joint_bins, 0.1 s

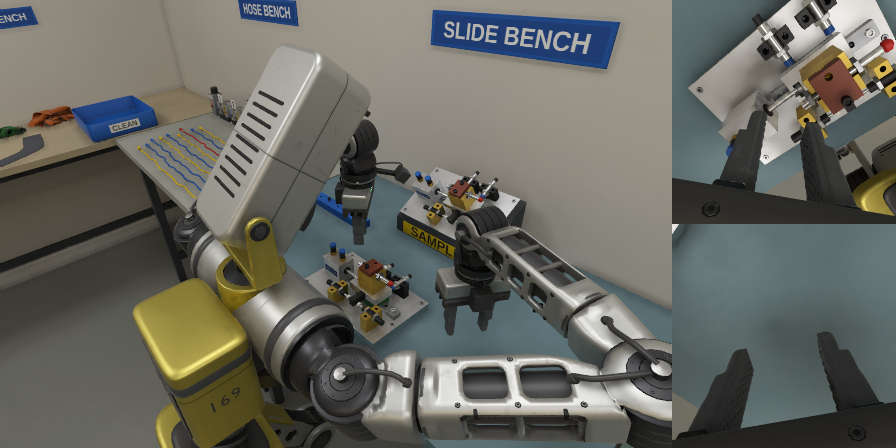R joints 112 53 -97 126 -73 91 14, 340 -180 87, 0 0 -100, 85 -53 0, 50. L joints 108 31 -77 116 -66 102 -141, 321 82 161, -1 0 -100, -76 -64 1, 28. Torso joints 322. Base. Camera -136 -461 659, 49 67 -55, 78 -62 -6

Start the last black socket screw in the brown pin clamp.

128 128 128 128 128 128 128 116 130 139 122 127 127 127 151 64 128 128 128 128
